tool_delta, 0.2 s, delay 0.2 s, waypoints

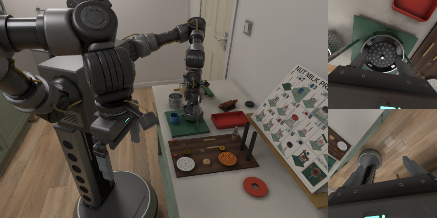R -100 369 358, 0 100 0, -37 0 -93, 110. L 141 680 987, 0 100 0, 26 0 -96, 76. Base. Camera 768, -1 56 83, 100 2 0

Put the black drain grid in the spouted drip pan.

R499500500 L500500504500500500510 B500500500
